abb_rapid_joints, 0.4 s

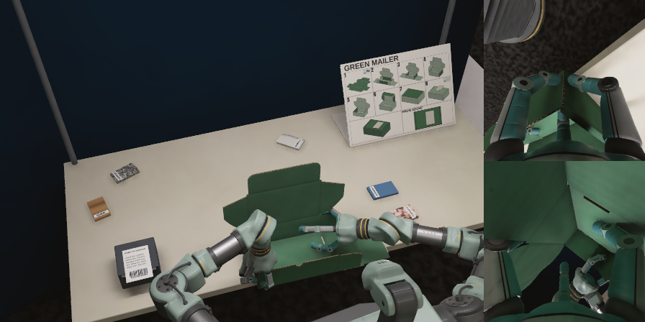R joints 51 54 -66 113 -131 26 84, 560 -115 64, 60 72 -36, -80 58 -18, 96, tips 0 -57 147, 48 27 147, -49 28 147. L joints 81 26 -83 103 -136 117 108, 473 87 32, -1 1 -100, 32 95 1, 9, tips 0 15 142, 14 -7 142, -4 -5 140. Torso joints 255. Base. Camera -369 395 1409, 67 -22 -70, -35 -94 -4
T_ROB_R: MoveAbsJ [51.0,53.5,-65.8,113.3,-131.3,26.0,84.2], vmax, fine, tool0;
T_ROB_R: g_MoveTo 96.5;
T_ROB_R: Set_thumb [0.0,-56.9,146.7];
T_ROB_R: Set_index [48.3,27.4,147.2];
T_ROB_R: Set_middle [-48.9,28.1,147.0];
T_ROB_L: MoveAbsJ [81.2,25.7,-83.2,102.9,-136.3,117.4,108.5], vmax, fine, tool0;
T_ROB_L: g_MoveTo 8.7;
T_ROB_L: Set_thumb [0.0,14.7,142.1];
T_ROB_L: Set_index [13.7,-7.3,142.1];
T_ROB_L: Set_middle [-4.3,-5.4,140.0];
Set_torso [254.7];
Set_base [0.0,0.0,0.0];

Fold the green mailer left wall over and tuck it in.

T_ROB_R: MoveAbsJ [51.2,53.4,-66.5,113.3,-132.0,26.4,83.2], vmax, fine, tool0;
T_ROB_R: g_MoveTo 107.7;
T_ROB_R: Set_thumb [0.0,-52.9,146.7];
T_ROB_R: Set_index [69.3,32.4,142.2];
T_ROB_R: Set_middle [-49.2,28.3,147.0];
T_ROB_L: MoveAbsJ [82.0,25.9,-85.1,102.1,-134.7,117.0,102.4], vmax, fine, tool0;
T_ROB_L: g_MoveTo 19.0;
T_ROB_L: Set_thumb [0.0,20.5,143.0];
T_ROB_L: Set_index [18.7,-10.4,143.1];
T_ROB_L: Set_middle [-10.4,-9.1,141.2];
Set_base [0.0,0.1,0.0];
